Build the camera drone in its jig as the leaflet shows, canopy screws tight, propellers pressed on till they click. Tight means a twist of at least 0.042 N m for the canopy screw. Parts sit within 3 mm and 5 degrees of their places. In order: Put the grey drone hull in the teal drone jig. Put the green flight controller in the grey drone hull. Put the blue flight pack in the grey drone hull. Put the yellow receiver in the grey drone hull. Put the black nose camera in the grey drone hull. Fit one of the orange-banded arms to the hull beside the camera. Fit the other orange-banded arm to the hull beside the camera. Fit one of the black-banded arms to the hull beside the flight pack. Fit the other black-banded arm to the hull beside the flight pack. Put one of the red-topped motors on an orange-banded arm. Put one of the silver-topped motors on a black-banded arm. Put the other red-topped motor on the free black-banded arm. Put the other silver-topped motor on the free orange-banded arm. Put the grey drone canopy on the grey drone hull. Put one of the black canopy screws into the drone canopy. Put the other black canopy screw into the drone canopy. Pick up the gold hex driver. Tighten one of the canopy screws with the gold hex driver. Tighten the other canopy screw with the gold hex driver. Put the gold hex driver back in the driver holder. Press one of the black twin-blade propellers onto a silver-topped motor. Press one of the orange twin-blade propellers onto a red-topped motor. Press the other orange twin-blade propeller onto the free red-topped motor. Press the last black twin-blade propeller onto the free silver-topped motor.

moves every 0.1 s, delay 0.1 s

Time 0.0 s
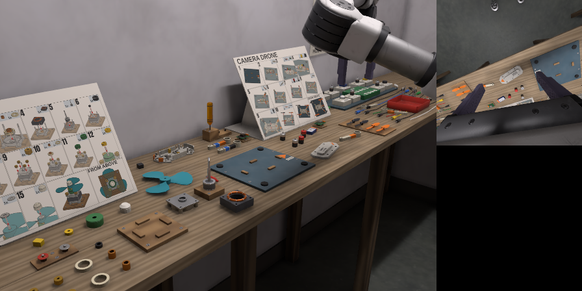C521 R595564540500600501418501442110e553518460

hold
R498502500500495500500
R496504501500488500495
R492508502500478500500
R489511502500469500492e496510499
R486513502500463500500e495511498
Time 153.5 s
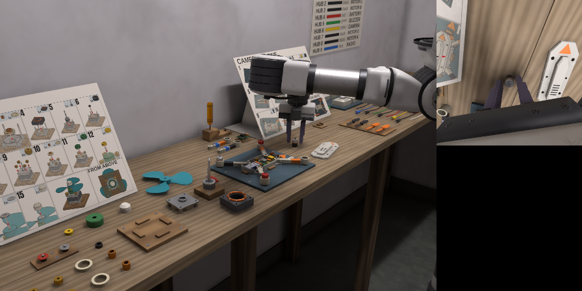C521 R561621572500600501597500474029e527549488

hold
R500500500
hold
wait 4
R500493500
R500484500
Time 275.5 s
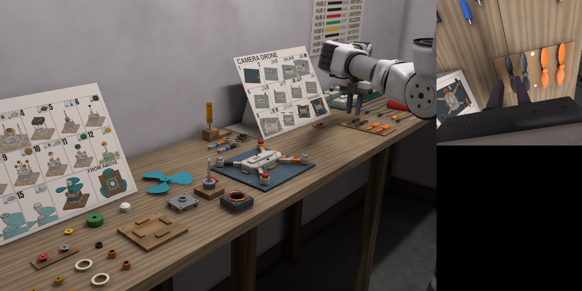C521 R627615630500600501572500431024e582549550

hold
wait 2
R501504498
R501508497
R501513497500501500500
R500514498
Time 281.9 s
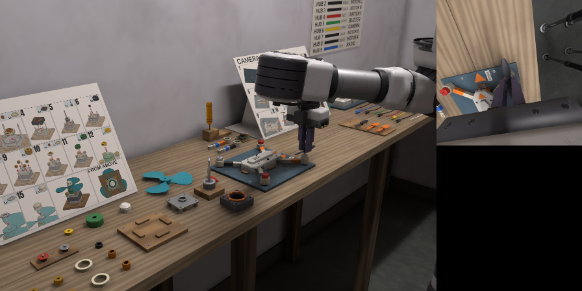C521 R561612531500600501571500429012e528541447

hold
hold
R500504500
R500509500
R500511500
R500513500
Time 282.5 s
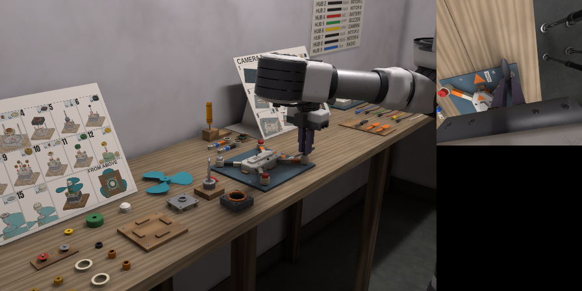C521 R561614531500600501571501429012e528542447

R500513500499500500500
hold
hold
hold
R500503500
R500498500
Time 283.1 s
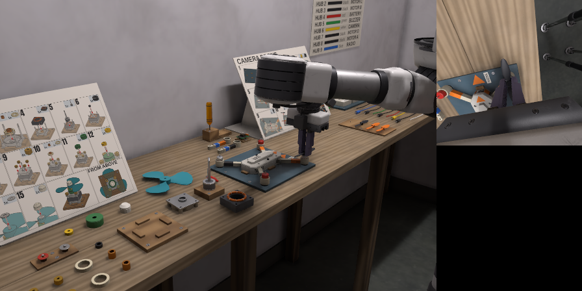C521 R561615531500600501571501429012e527542447

hold
R500498500
hold
hold
hold
R500501500
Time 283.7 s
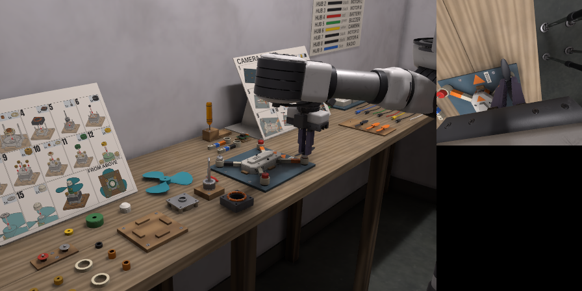C521 R561614531500600501571500429012e527542447

R500503500500500500510
R500503500500500500509
hold
hold
R500500500
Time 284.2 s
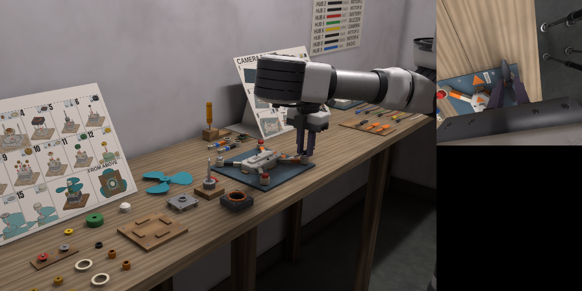C521 R561615531500600501571500429021e527542448

hold
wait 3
R500491500
R502483502
R513482512
R526487524
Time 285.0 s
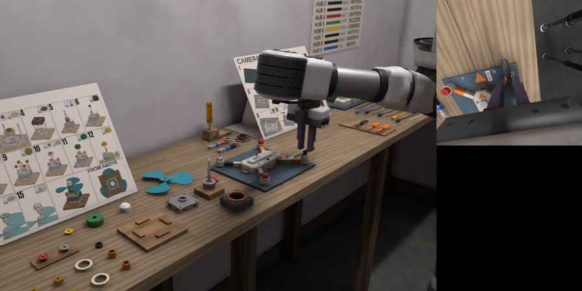C521 R561611532500600501571501430021e528540447

R536493534
R540498537
R542500538
R543500538
R542500539e511503563
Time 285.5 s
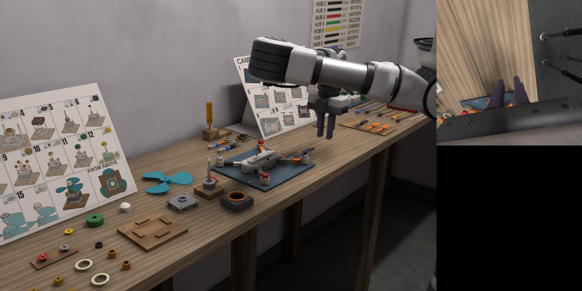C521 R581608549500600500571500429021e526538474

R542500539e515505561
R542501539
R542501538
R542500538
R542500538501499501500
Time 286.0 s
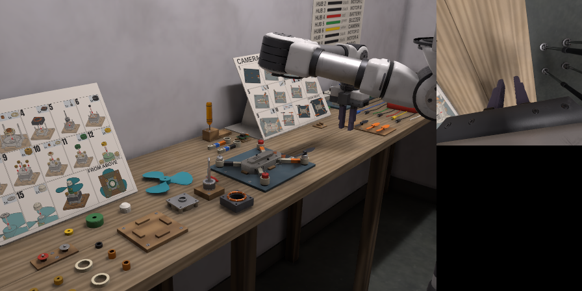C521 R605608571500600500571500429021e538539511

R542500539
R542500539501500500503
R541500538
R541500538
R542500539
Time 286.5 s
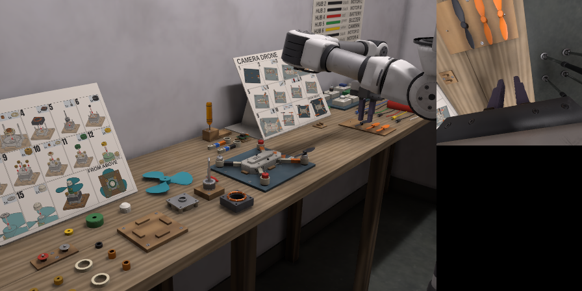C521 R625608589500600500571500430021e553540530

R542501539
R540505537
R535509533
R523515522
R511517511
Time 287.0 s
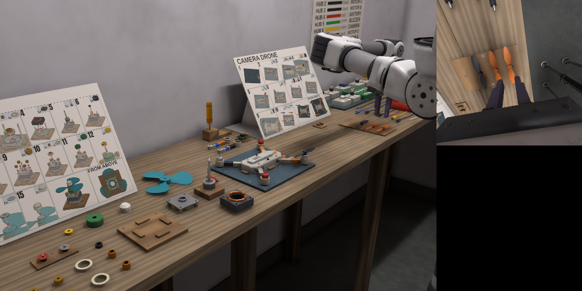C521 R645611607500600500571500430024e576544547

R502512504
hold
hold
hold
hold
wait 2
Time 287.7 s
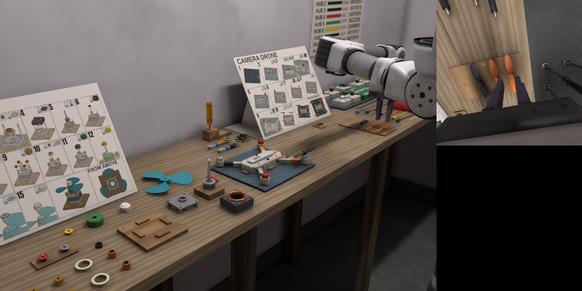C521 R647615609500600501571500430024e579546549

R502504499
R503508498
R503512498
R502513499
R501512500
R500510500
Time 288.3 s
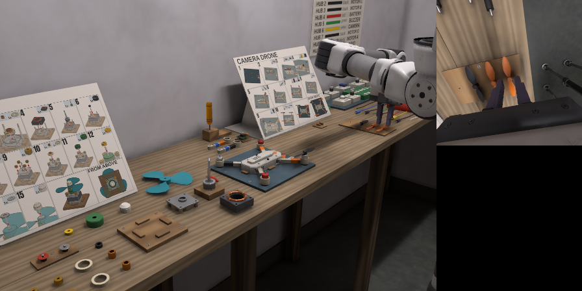C521 R648619608500600501571500430024e580548549

R500506500
hold
hold
R500500500500501500477
hold
hold
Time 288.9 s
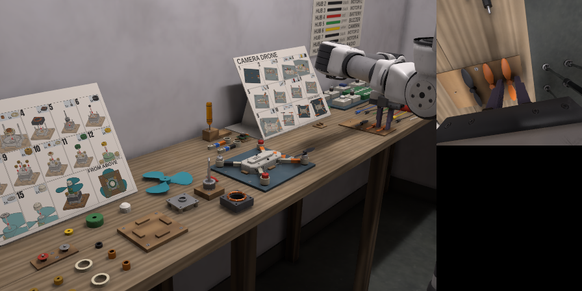C521 R648622608500600501571500430024e580550549

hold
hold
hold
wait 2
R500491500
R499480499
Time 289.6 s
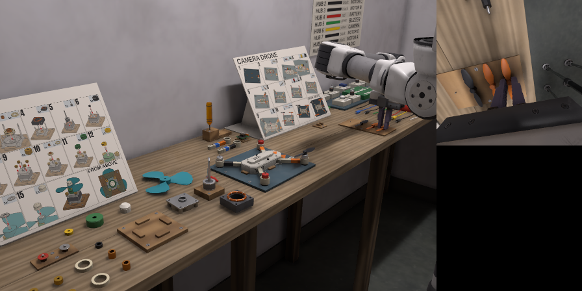C521 R648622608500600501571500429012e580550549

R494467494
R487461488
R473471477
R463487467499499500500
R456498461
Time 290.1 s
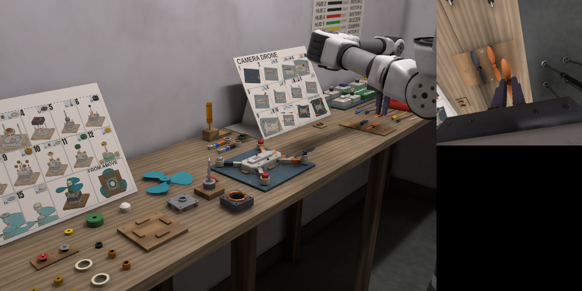C521 R638607600500600501571501430012e567540542

R456500460e454497465
R456500460e456499462
R456500460e458500459
R456501460e461498456
R456501460
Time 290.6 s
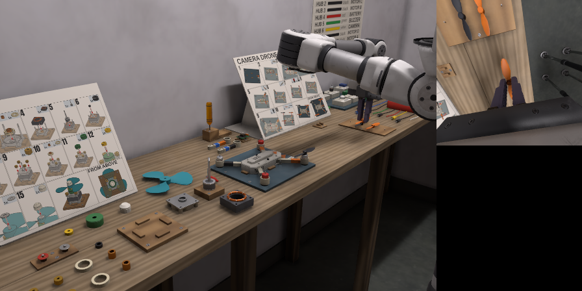C521 R617607581500600501571501430012e549539526

R456501460
R456500460
R456500460
R456500461499499500500
R457500461
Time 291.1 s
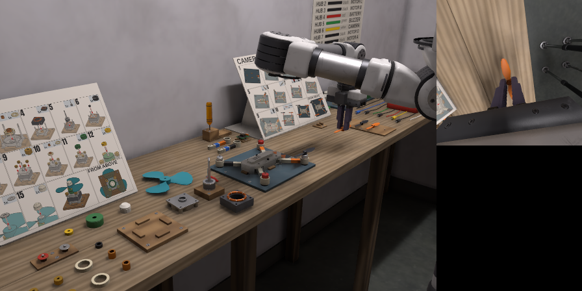C521 R595607561500600501571501430012e532538499

R457500461
R456500461
R456500461
R457501460e500505434
R457501460
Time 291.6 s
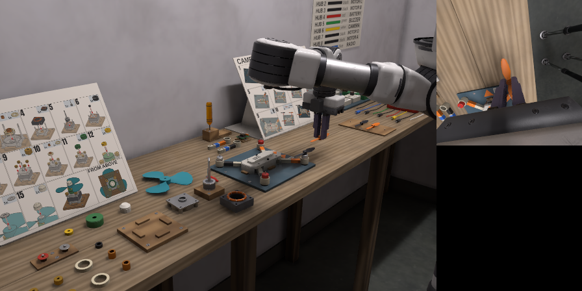C521 R572607540500600501572501430012e526537466

R457500461
R457500461
R457500461500499500500
R456500461
R456500461
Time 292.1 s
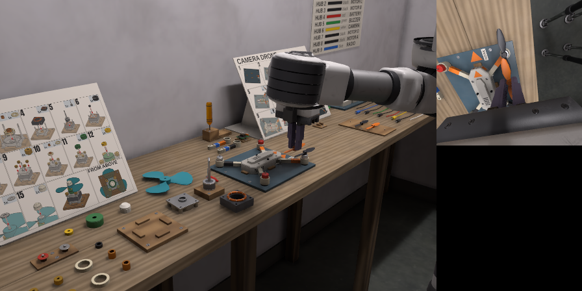C521 R549607520500600501572501431012e532539433

R457500461
R458502462
R460504464e519508471
R471509474
R484512485
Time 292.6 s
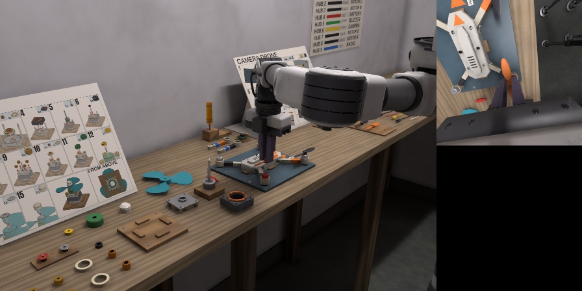C521 R527608501500600501572501431012e543542412

R494509495
R498504499
hold
R500500500
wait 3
R503500500
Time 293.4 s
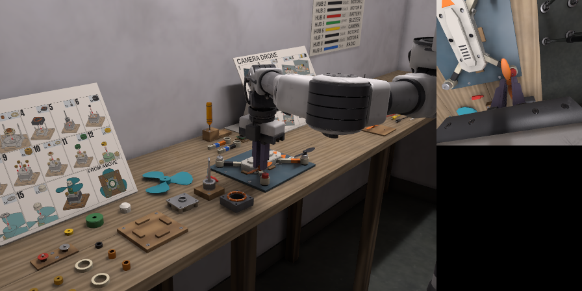C521 R525611498499600501572501431012e545544410

R507500500
R509500500
R508501500
R505501500
hold
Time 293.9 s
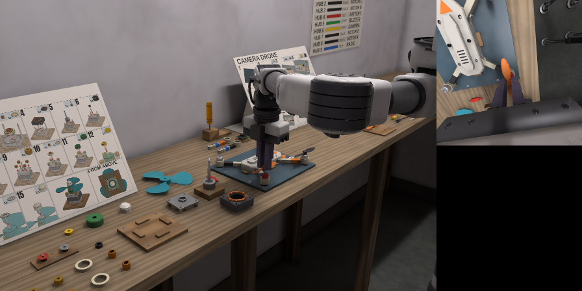C521 R528611498499600500572501431012e545544409

R500501500
R500502500
R500503500
R500503501
hold
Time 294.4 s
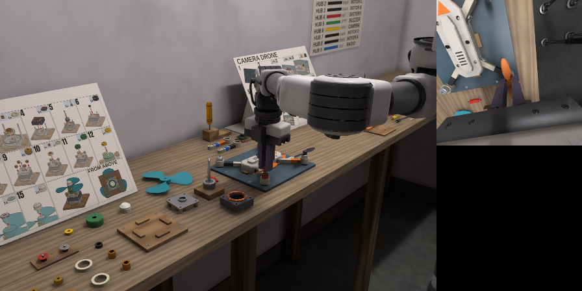C521 R528612498499600500572501431012e545544409

hold
hold
hold
R500504500
R500509500
R500511500
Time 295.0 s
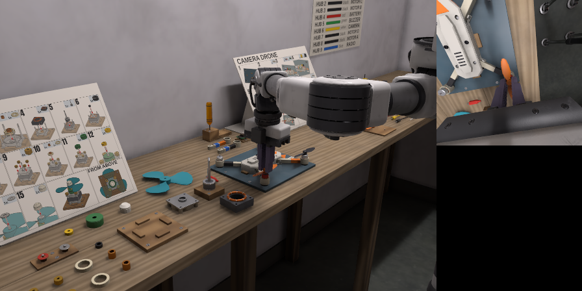C521 R528614498499600500572501431012e545545409

R500512500
R500513500
hold
hold
hold
R500502500
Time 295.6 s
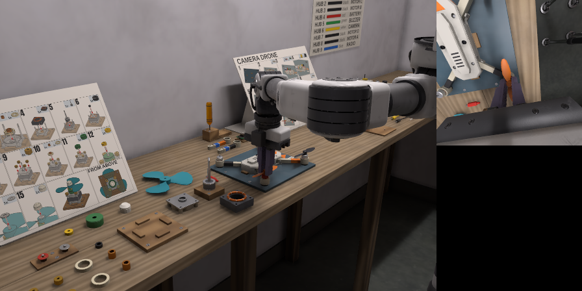C521 R528615498499600501572501431012e545546410

R501498500
R501497500
hold
hold
hold
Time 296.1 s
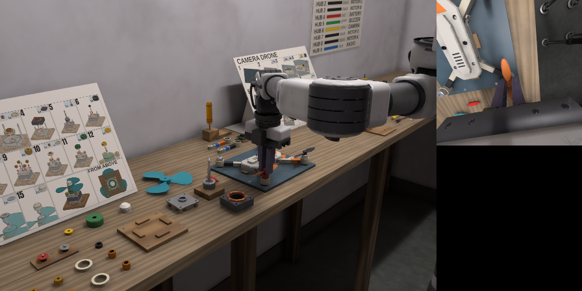C521 R529614498499600501572501431012e545545409

hold
R499502500
R498503500500500500510
R499502500500500500509
hold
hold
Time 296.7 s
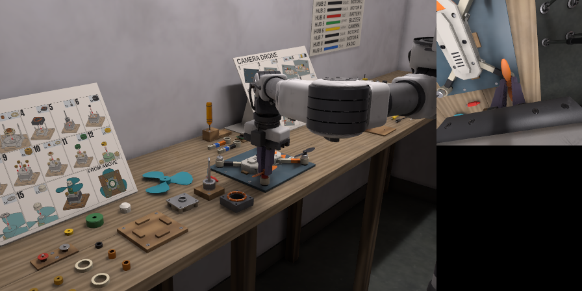C521 R528615498500600500572501431012e545545409

hold
hold
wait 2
R500492500
R502484502
R512482513
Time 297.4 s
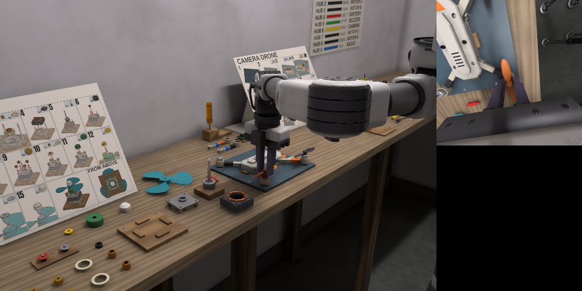C521 R528614498500600501572501431021e545545409

R524486525
R533493535
R537497539
R538500541
R538500541
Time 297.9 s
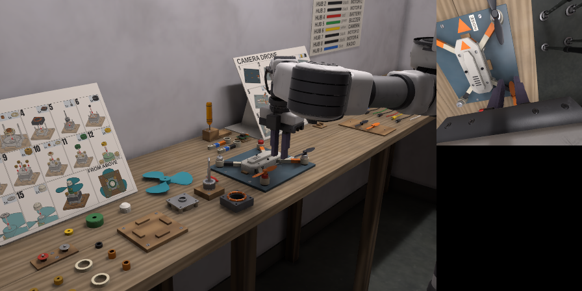C521 R543608514499600500572501431021e535540426

R539501541
R539500541
R539500541e485502558
R538500541
R539500541
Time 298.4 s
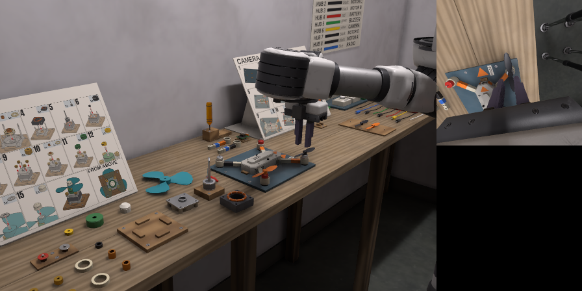C521 R561608533499600500572501431021e527539449

R539500541
R539500541500501500500
R538500541
R538500541
R539500541
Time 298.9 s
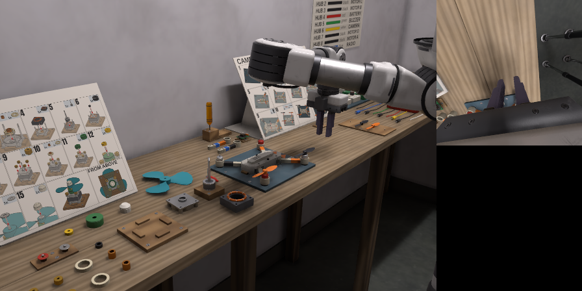C521 R581608554500600500572500430021e527539482

R539500541501500500500
R538500541
R538500541
R539500541
R539500541
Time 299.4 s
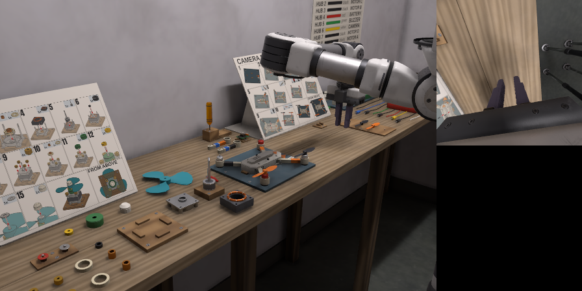C521 R601608575500600500572500431021e538540511

R539500541501500500503
R538500541
R538501541
R538500541
R538501541
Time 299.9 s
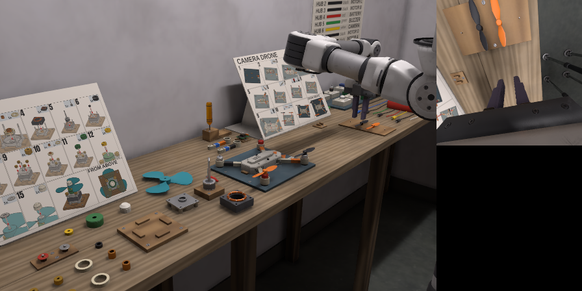C521 R622608596500600500572500431023e557541534

R536505540
R532511535
R521516523
R510517511
R502511504
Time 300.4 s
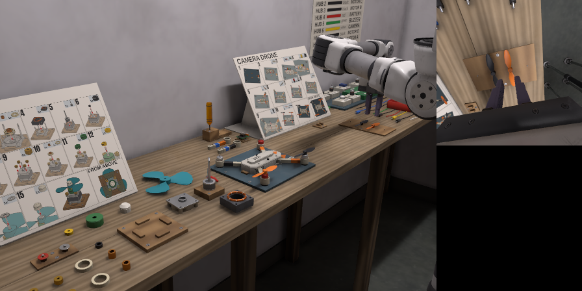C521 R640613615500600500572500431024e578547549

hold
hold
R499500500
hold
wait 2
R502504499500501500500
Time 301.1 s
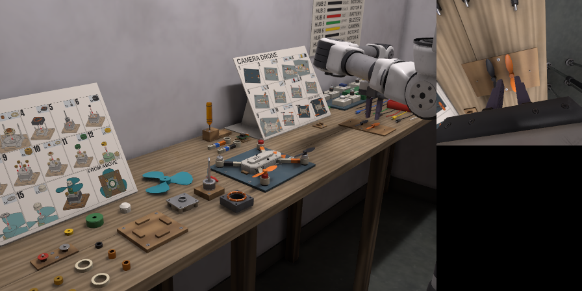C521 R640615615500600500572500431024e578547549

R503508498
R503512498
R502514499
R501513499
R500510500
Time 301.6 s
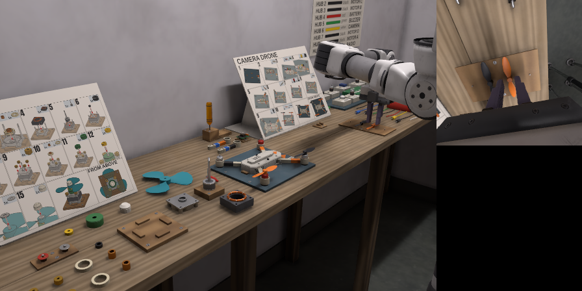C521 R641620615500600500571500430024e579549549

R500505500
hold
hold
R500500500500501500477
hold
R500500500500500500500
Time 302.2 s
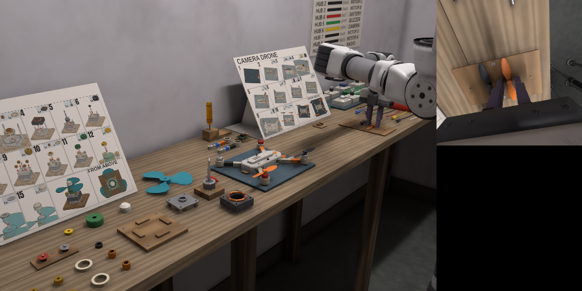C521 R641622614500600500571500430024e579551549

hold
hold
hold
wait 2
R500491500
R499481500
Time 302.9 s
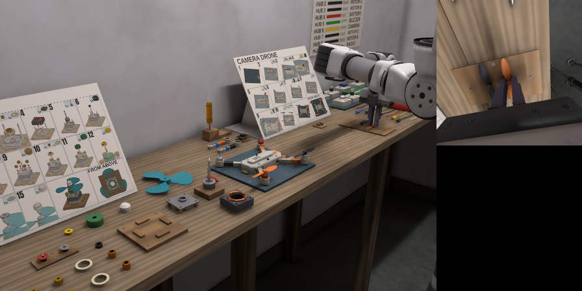C521 R641622614500600500571500430012e579551549

R494467497
R485461493e485484492
R470470486e471486484
R456486479e460490476
R449497475e456494471
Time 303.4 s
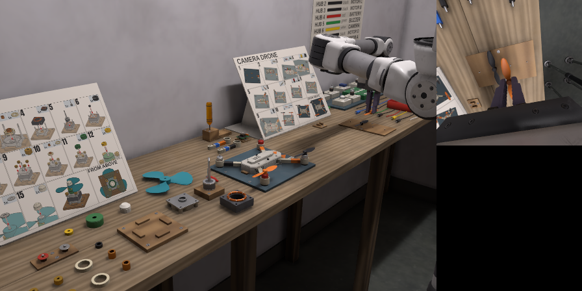C521 R635607612500600501571501430012e572544545

R448500474e457497468
R448500475e459499466
R447500475
R447501475
R448501475
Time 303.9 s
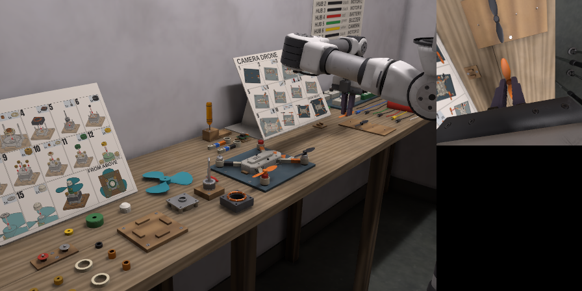C521 R608606599500600501571501430012e550542528

R449500475
R448500475
R448500475
R448500475
R448499475
